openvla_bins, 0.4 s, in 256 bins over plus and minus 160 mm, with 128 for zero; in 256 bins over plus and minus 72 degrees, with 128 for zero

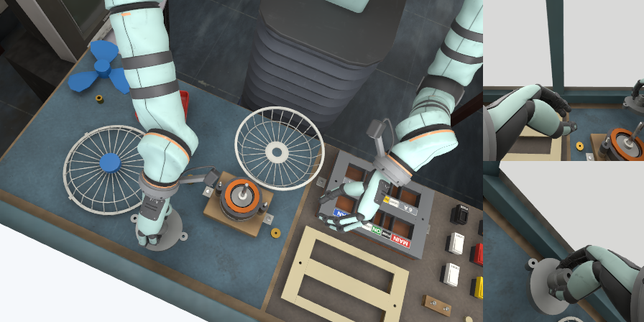R -158 126 637, -11 35 93, -40 84 -37, 25, tips 12 20 104, 20 56 105, 6 58 105. L 150 85 596, -77 22 60, 3 -93 37, 17, tips 13 -25 105, 20 -54 106, 5 -55 105. Base. Camera 756, 11 -36 -93

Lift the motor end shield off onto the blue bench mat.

118 147 170 128 128 128 32 128 128 128 128 128 128 128 128 128 87 113 136 128 128 128 56 128 128 128 128 128 128 128 128 128 128 128 128
